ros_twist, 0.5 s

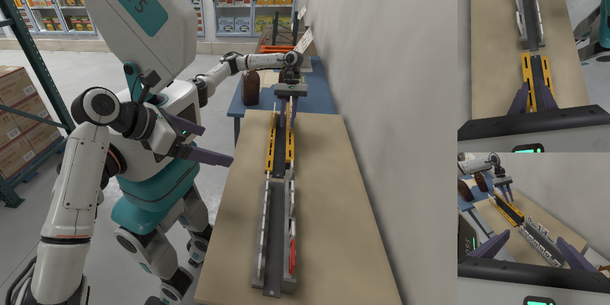R 310 -67 384, 40 68 -61, 85 -53 -3, 128. L 361 432 169, 12 -39 -91, -96 -29 0, 30. Base. Camera 575 -461 734, -38 68 -62, 89 46 -3

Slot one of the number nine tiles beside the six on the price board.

right_twist: {linear: {x: 0.000, y: 0.000, z: 0.000}, angular: {x: 0.00, y: 0.00, z: 0.00}}
right_gripper: {position: 0.128}
left_twist: {linear: {x: 0.022, y: -0.236, z: -0.038}, angular: {x: 0.03, y: 0.02, z: 0.00}}
left_gripper: {position: 0.030}
cmd_vel: {linear: {x: 0.000, y: 0.000}, angular: {z: 0.000}}
